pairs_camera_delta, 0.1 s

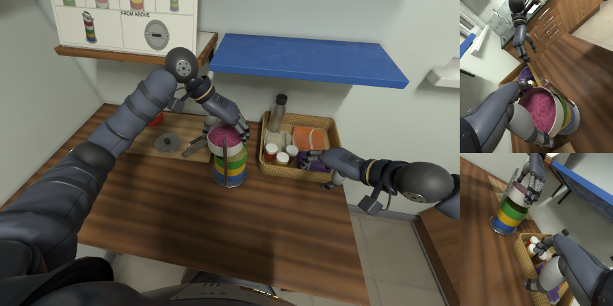R 247 63 520, -14 44 89, -54 -78 30, 59, tips 15 10 125, 24 84 126, 7 84 126, -10 40 66, -21 39 60. L -18 -49 542, -6 58 81, -98 -19 7, 96, tips 16 10 123, 21 -110 120, 4 -111 125, -12 -107 122, -28 -103 103. Base. Head 8 52. Camera 596, 0 -62 -79

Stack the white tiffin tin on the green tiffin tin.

R: position x=+0 y=+0 z=+0 thumb thumb_x=+0 thumb_y=+0 thumb_z=+0 index index_x=+0 index_y=+0 index_z=+0 middle middle_x=+0 middle_y=+0 middle_z=+0 ring ring_x=+0 ring_y=+0 ring_z=+0 little little_x=+0 little_y=+0 little_z=-1 | L: position x=+12 y=+4 z=+0 rotation rx=+0.1 ry=+0.1 rz=-0.1 grip=-5 thumb thumb_x=-4 thumb_y=-26 thumb_z=+1 index index_x=-3 index_y=+23 index_z=+5 middle middle_x=+3 middle_y=+23 middle_z=+2 ring ring_x=+1 ring_y=+12 ring_z=+3 little little_x=+0 little_y=+0 little_z=+0 | base forward=+0 left=+0 turn_left=+0.0 | head pan=+0.1 tilt=+0.0
